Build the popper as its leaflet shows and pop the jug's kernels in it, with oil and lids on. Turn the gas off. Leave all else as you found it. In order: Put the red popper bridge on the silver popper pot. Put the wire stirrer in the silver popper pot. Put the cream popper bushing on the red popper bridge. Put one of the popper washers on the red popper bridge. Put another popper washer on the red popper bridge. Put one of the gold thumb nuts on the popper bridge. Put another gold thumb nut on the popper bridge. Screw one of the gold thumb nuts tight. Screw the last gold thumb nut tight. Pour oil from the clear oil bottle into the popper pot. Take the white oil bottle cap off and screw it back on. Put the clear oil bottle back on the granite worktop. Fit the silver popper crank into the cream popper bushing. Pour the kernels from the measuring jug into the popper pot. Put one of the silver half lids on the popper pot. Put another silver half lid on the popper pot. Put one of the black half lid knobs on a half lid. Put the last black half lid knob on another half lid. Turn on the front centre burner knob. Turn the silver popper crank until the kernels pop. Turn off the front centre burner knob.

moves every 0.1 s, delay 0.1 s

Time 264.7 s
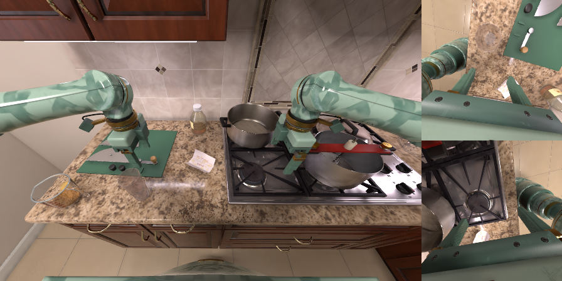C545 R553595320500600500500500400110e614547283 L441595321500600500501500600070e379541284 E500545

hold
L486512515500501500497
L471525531500502500495
L464531537500503500500
L464531538501503499500
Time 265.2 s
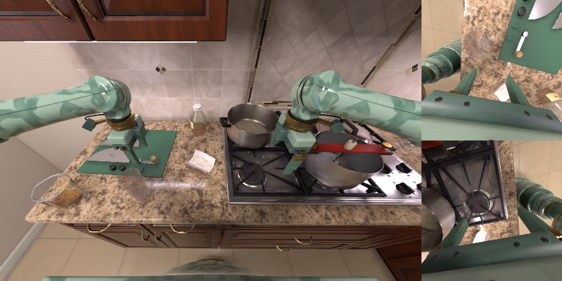C545 R553595320500600500500500400110e614547283 L431603331500600499503501600065e378547283 E500545

L464530538501503500500
L465529538501503500496
L465531538501503500500
L466533536502503500500
L473541528502503500500
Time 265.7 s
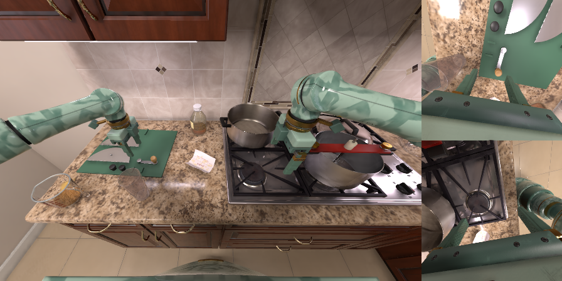C545 R553595320500600500500500400110e614547282 L412620351500600499509501600061e383557286 E500545

L483545519502503500500
L491536510
L497521504
L500509500
L501503499
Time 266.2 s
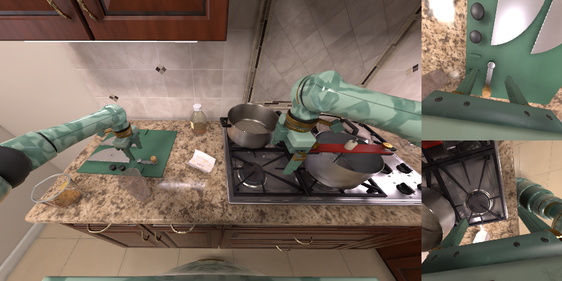C545 R553595320500600500500500400110e614547283 L407636356500600500511500599061e388565288 E500545

hold
hold
hold
hold
L501499500
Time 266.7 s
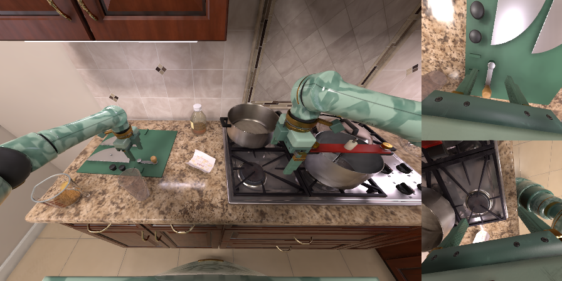C545 R553595320500600500500500400110e614547283 L407636356500600500511500599061e387565288 E500545

hold
hold
hold
L497516499500498501478
L494531499500496501475
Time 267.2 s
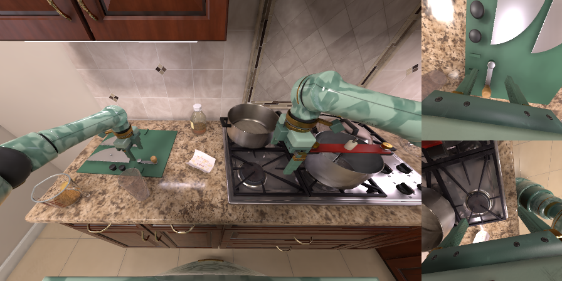C545 R553595320500600500500500400110e614547283 L407638356500600500510500599040e388566288 E500545

L495534499499496500500
L497527499500498500500
L499517499
L500508499
hold
